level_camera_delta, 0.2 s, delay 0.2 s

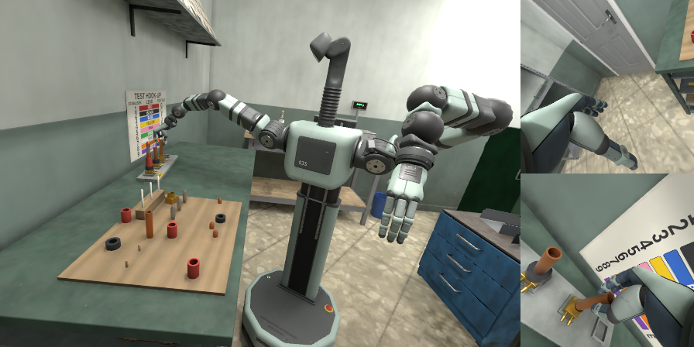R -502 331 1234, 1 100 4, -100 1 0, 12, tips 14 24 105, 20 48 105, 6 48 105, -9 36 47. L 272 213 394, 0 100 0, 50 0 87, 81, tips 13 10 103, 18 -89 104, 3 -89 105, -11 -90 102. Base. Camera 455, 4 34 94, 99 -11 0

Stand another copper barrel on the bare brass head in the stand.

R500512500500500500488t501513496i499494498m499493497r500500500 L500500501 B500500500
